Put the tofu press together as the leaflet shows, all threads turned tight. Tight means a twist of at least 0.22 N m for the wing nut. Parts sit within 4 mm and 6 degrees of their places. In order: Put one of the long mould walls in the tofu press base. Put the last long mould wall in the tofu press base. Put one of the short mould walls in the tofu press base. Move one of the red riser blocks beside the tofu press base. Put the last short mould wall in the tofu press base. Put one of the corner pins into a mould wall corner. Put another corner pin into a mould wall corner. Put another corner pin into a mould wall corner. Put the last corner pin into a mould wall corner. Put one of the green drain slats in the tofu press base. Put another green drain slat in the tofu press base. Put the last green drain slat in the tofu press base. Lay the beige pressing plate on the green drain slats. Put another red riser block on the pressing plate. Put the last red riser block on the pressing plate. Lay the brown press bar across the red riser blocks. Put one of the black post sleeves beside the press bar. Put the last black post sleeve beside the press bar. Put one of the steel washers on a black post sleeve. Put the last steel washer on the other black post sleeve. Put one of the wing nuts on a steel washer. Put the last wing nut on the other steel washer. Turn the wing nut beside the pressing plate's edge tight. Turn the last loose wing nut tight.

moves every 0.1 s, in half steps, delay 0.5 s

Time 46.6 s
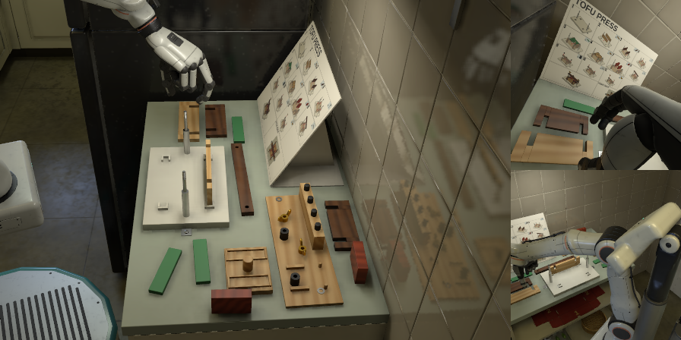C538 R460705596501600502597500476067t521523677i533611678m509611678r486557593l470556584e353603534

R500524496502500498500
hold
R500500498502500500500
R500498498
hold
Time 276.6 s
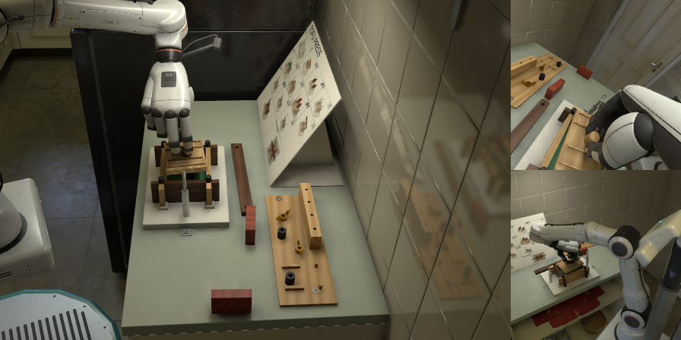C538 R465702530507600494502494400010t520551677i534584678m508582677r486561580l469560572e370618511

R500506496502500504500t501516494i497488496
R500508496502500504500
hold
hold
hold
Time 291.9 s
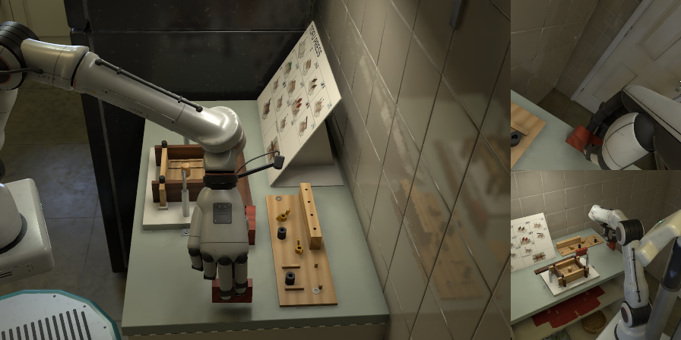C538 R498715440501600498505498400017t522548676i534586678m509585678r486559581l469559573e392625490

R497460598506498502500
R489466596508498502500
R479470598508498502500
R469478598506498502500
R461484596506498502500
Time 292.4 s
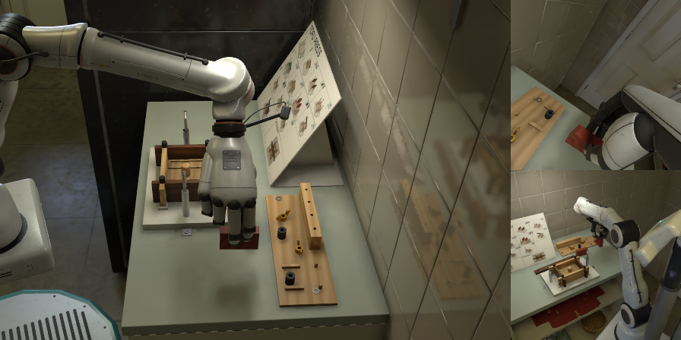C538 R501702465500600501507501400017t522548676i534586678m509585678r486561580l469559572e390624497

R451494592506498504500
R445502590506500504500
R439506586506500502500
R435508584506498502500
R436510580506498504500
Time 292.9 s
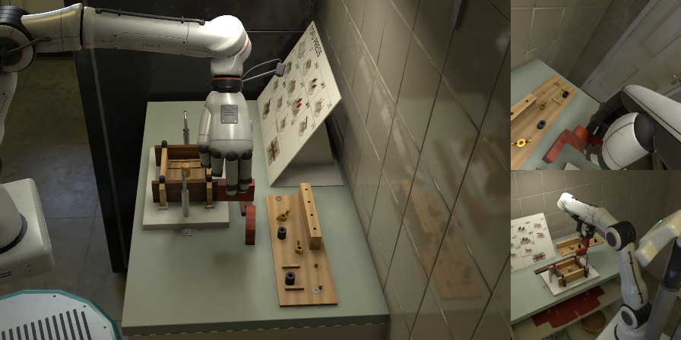C538 R497694492499600506508506400017t522548676i534586678m509585678r486561580l469559572e388623503

R436512580506498504500
R438512576506500504500
R440510570506500504500
R456514552
R474514532504500502500
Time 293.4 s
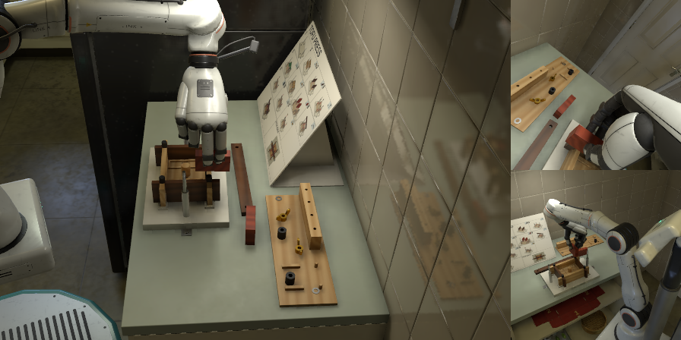C538 R482694516497600509509510401017t522548676i534586678m509585678r486561580l469559572e378620507

R488510514
R496502502
hold
hold
hold
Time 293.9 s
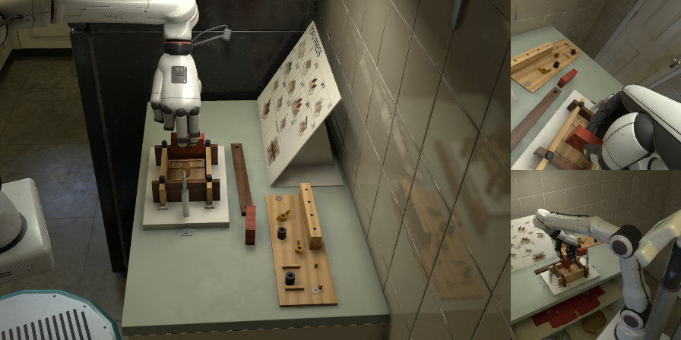C538 R466698536496599513509513401017t522548676i534586678m509585678r486561580l469559572e371618509

hold
R500498496
hold
hold
hold
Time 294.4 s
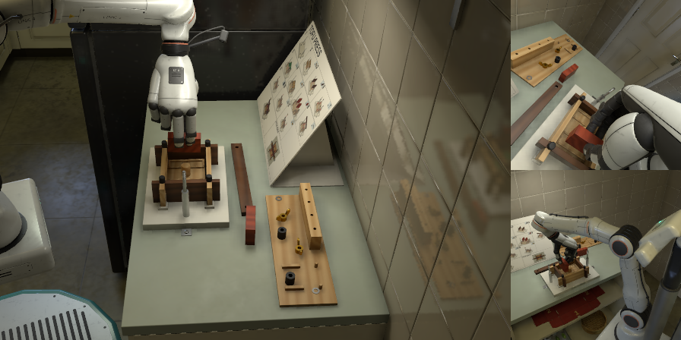C538 R465699538495599514509515401017t522548676i534586678m509585678r486561580l469559572e371618509

R498510500500498500500
R500522500
R500532500
R498534498
R498528498
R498520498500500500500
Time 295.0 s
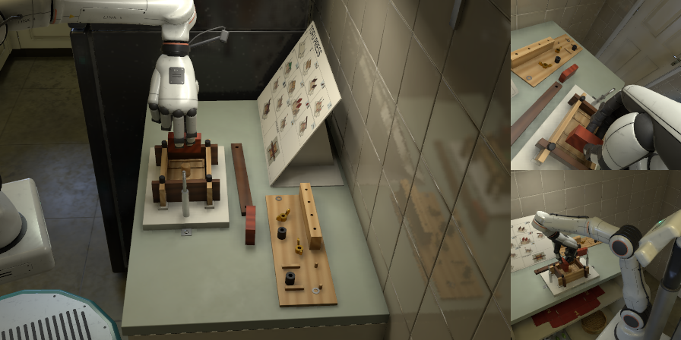C538 R465699537495599514509515402017t522548676i534586678m509585678r486561580l469559572e371618509

R498514498
R500508498
R502502496
R504500494
R504500494498500500500
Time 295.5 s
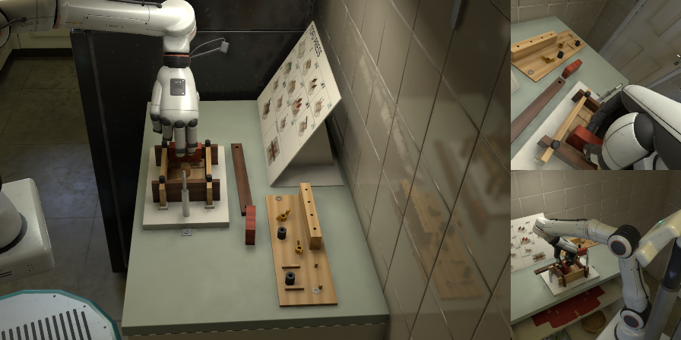C538 R465707538494599514510515402017t522548676i534586678m509585678r486561580l469559572e372618510

R504500496496500498500
R500500502490498494500
R494500508482498492500
R492502512480500492500
R494504512482500492500
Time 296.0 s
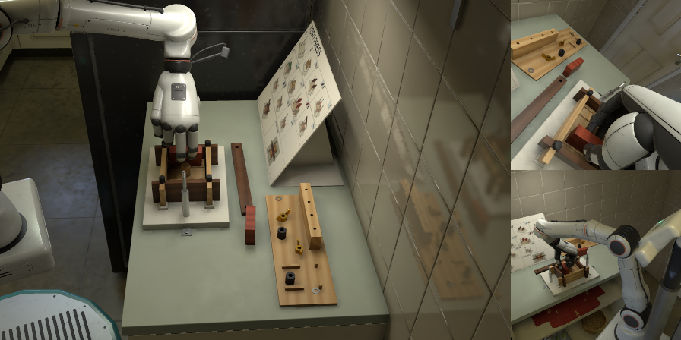C538 R466710537494599514510514402017t522548676i534586678m509585678r486561580l469559572e373619510

R494504508488500494500
R494502504
hold
hold
hold
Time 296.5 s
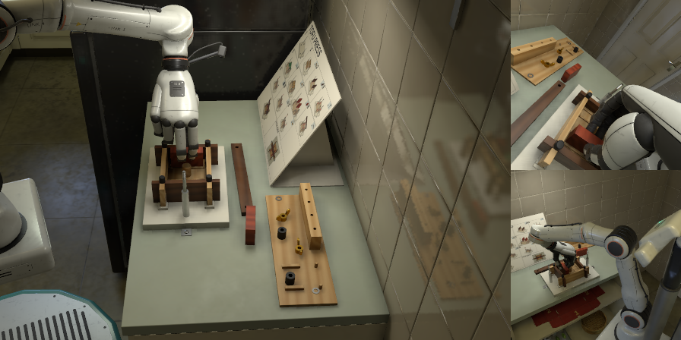C538 R466710538499600502511503401017t522548676i534586678m509585678r486561580l469559572e374619513

Rt501509498i499495499m500495499
Rt500501500i500499500m500499500
Rt500499500i500501500m500501500
R498500498t500499500i500502500m500502500
Rt500498500i500502500m500502500
Rt500498500i500503500m500503500
Rt500496500i500503500
hold
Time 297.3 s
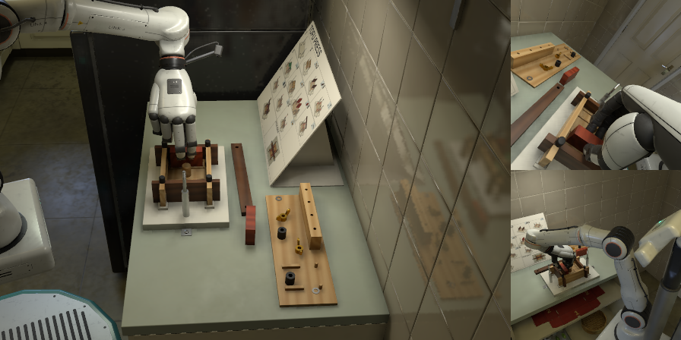C538 R465711539502600497511497401019t522546677i534586678m509586679r486561580l469559572e374620515

Rt500496500
R500496498t500495500i500501500m500502500r500500501l500500501
R502480494500496500500t500492500i500502500m500504500r500500504l499499502
R510462486500488500500t500492501i500502500r500499506l500497507
R528460464500470500500t500497501i500502500r500498505l500498505
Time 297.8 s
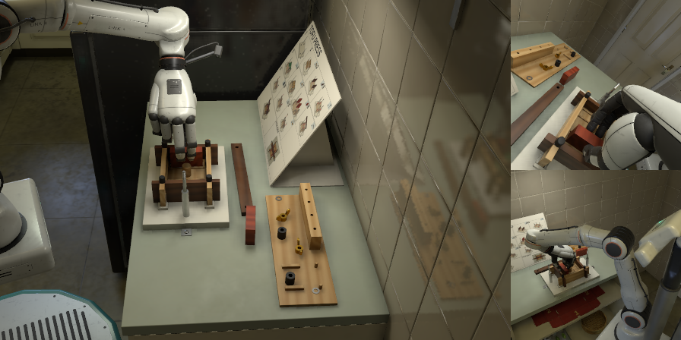C538 R465711539502600497511497401024t522545676i534590678m509590678r486561580l469559572e374620515

R546470440500452500500t500502500r500499504l502498508
R554476430500442500500r500496506
R558478428500440498500r500498506l502499504
R558484428500440498500m500500499r500498504l501500502
R556492428500440498500r500500503
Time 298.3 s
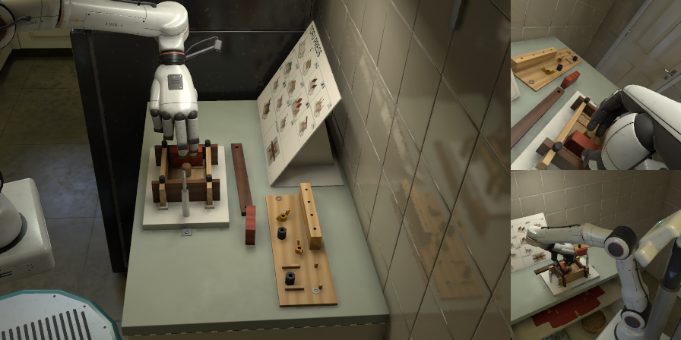C538 R467706537502600497518497402035t521536677i534593678m509594678r486560585l468557577e373619513

R556504428500440496500l500500501
R556516430500440496500
R552524436500444496500
R550530440502450496500
R544530444502456496500
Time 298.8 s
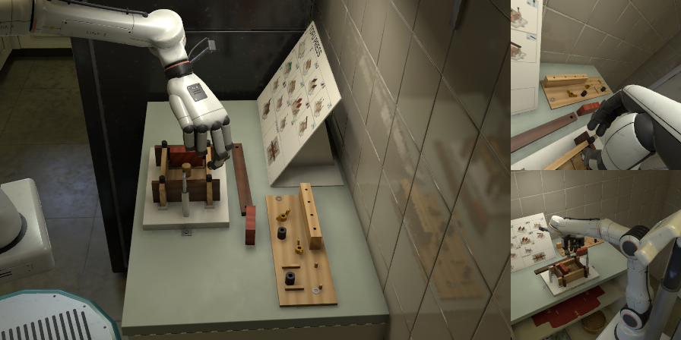C538 R483701519501600498566498425034t522539676i534594678m509594678r486557592l470555584e363616503

R538526450500462494500
R532524458500466494500
R530524462502470496500
R526526468502476496500
R518526476500484496500
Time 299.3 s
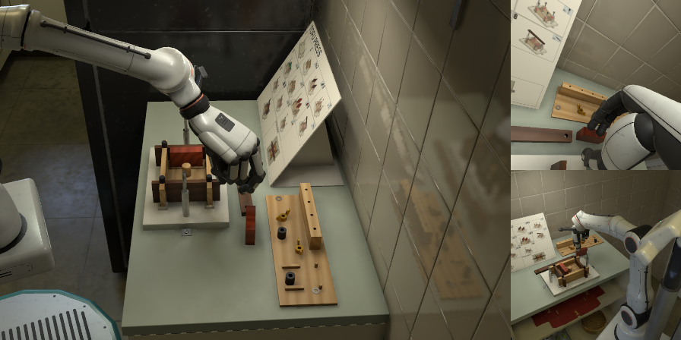C538 R498707502501600499595499469033t522539676i534594678m509594678r486557594l470555585e363615498

R508514488500492498500
hold
R498498500
hold
hold
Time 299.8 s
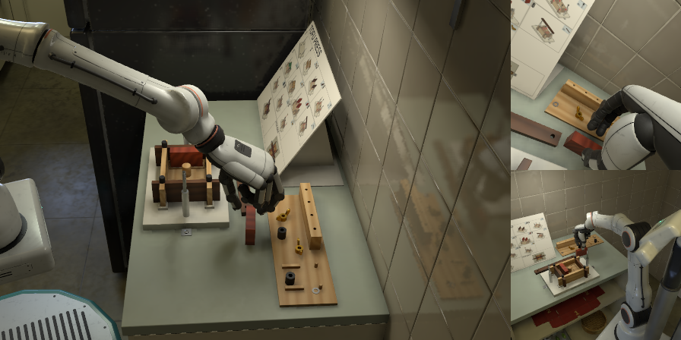C538 R506714492503600500600497497033t522539676i534594678m509594678r486557594l470555585e372617495

hold
R496500502
hold
R498498502
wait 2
R498514498
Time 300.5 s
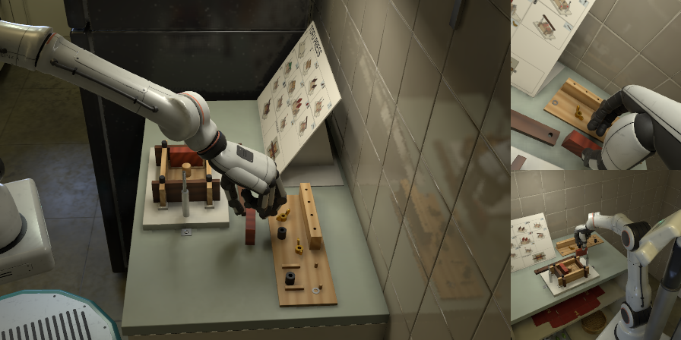C538 R507715491503600500600497499033t522539676i534594678m509594678r486557594l470555585e374618495

R498528496
R498530496
R498520498
R498510500
hold
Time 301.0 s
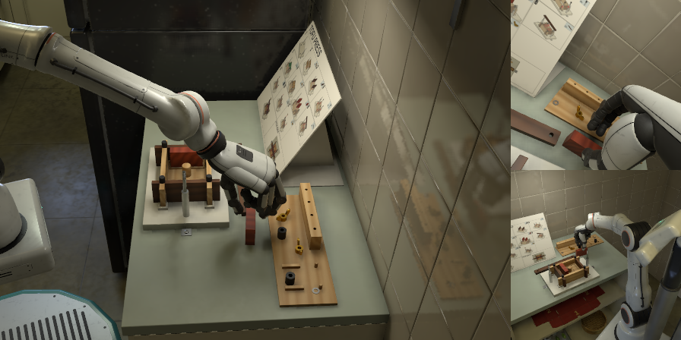C538 R507715491504600500600496499033t522539676i534594678m509594678r486557594l470555585e374618495

hold
Rt500502500i500496499m500498500
Rt500504500i500494499m500496500
Ri500495500m500496500
Rt500504500i500497500m500496500
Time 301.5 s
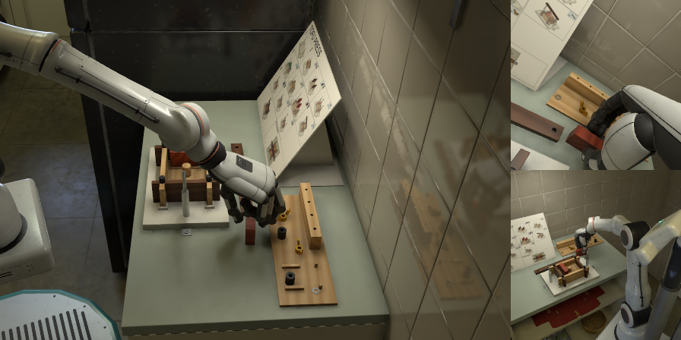C538 R507722491503600500600497499033t522539676i534594678m509594678r486557594l470555585e376618494

Rt500503500i500496500m500496500
Rt499503500i500496500m500496500
Rt499504500i500496500m500496500
Rt500499500i500501500m500495500
Rt501504499i499499499m500499499r500501499
Rt501511497i499496499m500497498r500501497l500501497
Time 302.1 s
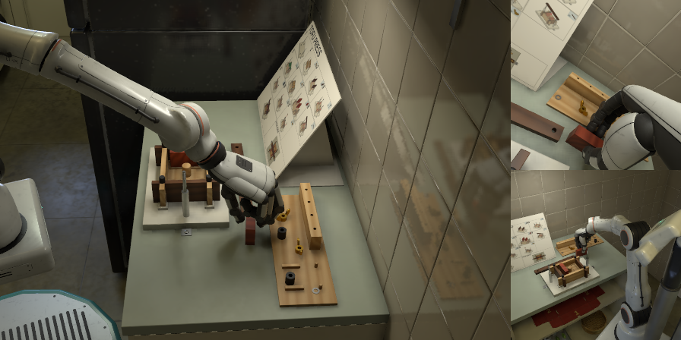C538 R507722491503600500600497499024t522543676i534588678m509589678r486557594l470555585e376618494

Rt501518495i498492498m499495497r500500496l501501496
Rm499493497r500500496
Rt501516495i499491497m499492497r500500496l501501496
Rm500492497r500500496
Rr500501496l501501497
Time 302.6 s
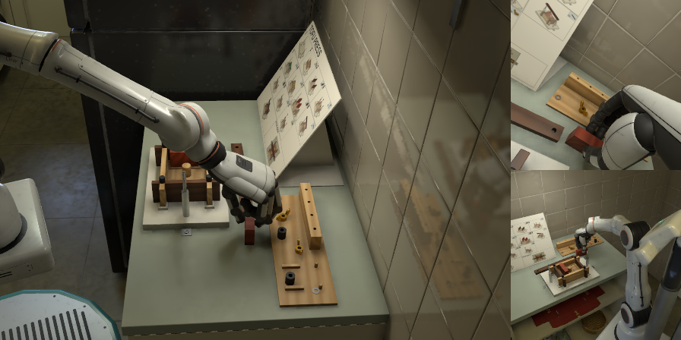C538 R507721491503600500600497499020t522544677i534585678m509585678r486557594l470555585e376618494

Rr500501496l500501497
hold
R498494500r499501496l500501497
R496480502500504500500
R492462504500508500500r499501497l500501497
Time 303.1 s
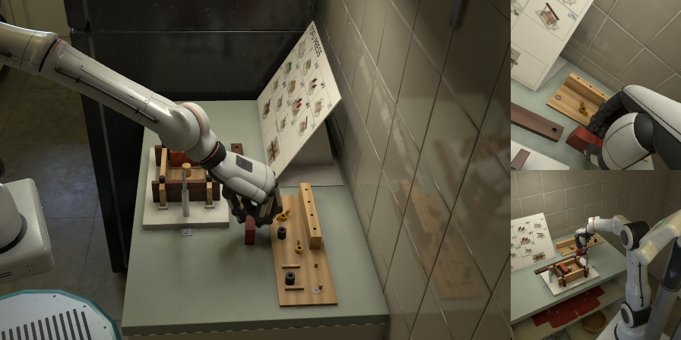C538 R507722491503600500600497499017t521547676i534584678m509585677r486557587l470557579e376618494

R482456512498516498500
R472460520498526496500r500502498
R468462526498532496500
R466460526498534496500
R466458526496536498500
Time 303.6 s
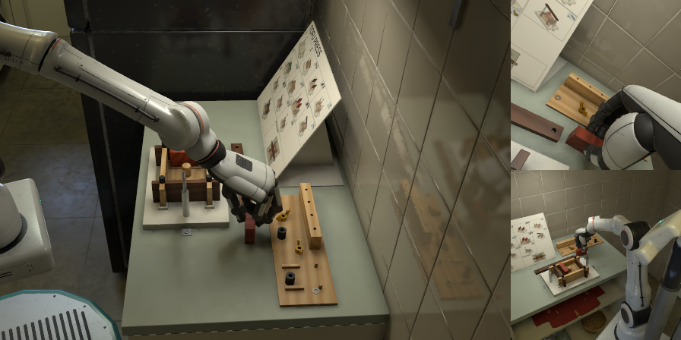C538 R506720491503600500600497498017t521547676i534584678m509585677r486558582l470559574e375618494

R466458528496536498500
R466462528496536498500
R466464528494536498500
R466468528494534498500
R466472528496534500500
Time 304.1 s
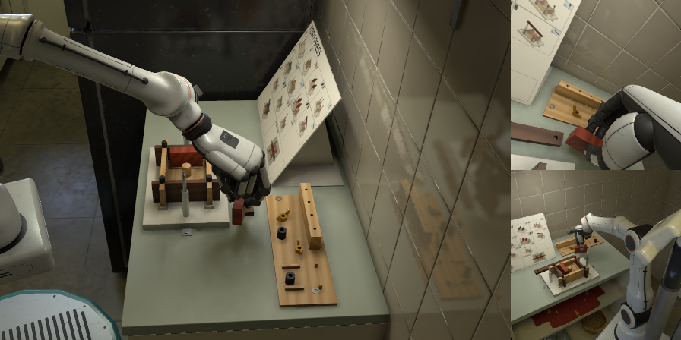C538 R500709496507600499596493474017t521547676i534584678m509585677r486560579l469559572e364615497

R466476526496536500500
R468478528496536500500
R468484528496536500500
R468486528496536502500
R466492528496534502500
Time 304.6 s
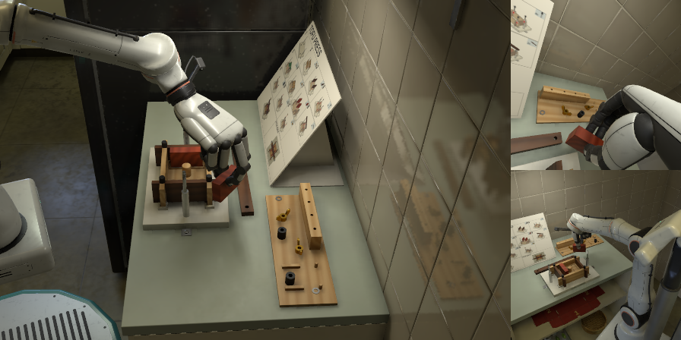C538 R491699503509599493582488444017t521547676i534584678m509585677r486560579l469559572e357615498

R466496528494534502500
R468500528494536504500
R468502528496536504500t503516496r499501500
R468502528496536502500
R468502528496536502500
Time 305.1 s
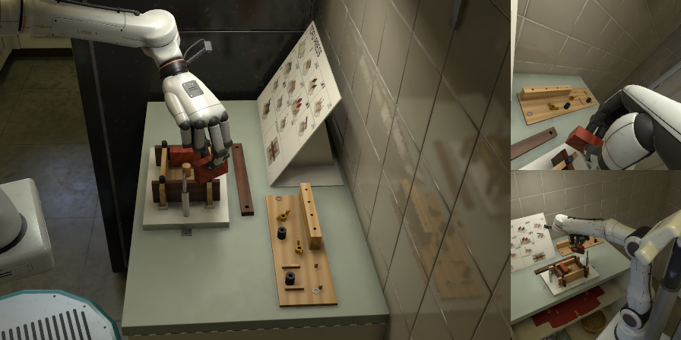C538 R482693510508599487558484420017t521547676i534584678m509585677r486560579l469559572e360615501

R468508528496534504500
R470518524496532504500
R480530516498522504500
R490536506500510504500
R494526500
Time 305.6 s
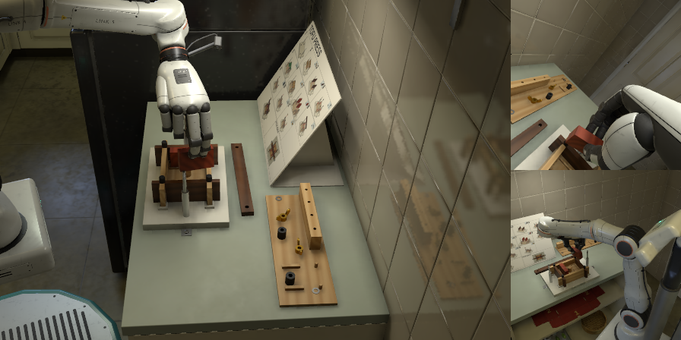C538 R473692517504598481528480406017t522547676i534584678m509585677r485561579l469559572e368617508

R496510498500502502500
hold
hold
hold
hold
